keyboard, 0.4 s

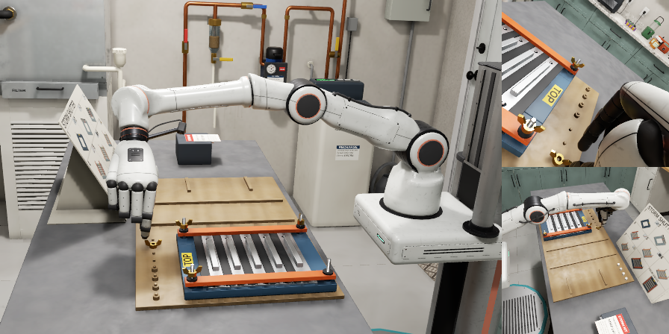R -210 582 1186, 1 100 -7, 18 -7 -98, 6, tips 21 47 177, 22 86 178, 9 62 105, -14 57 94, -30 56 85. Base. Camera 645, 2 34 94, 100 -5 0

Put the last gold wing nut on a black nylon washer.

> d4 f22 w1
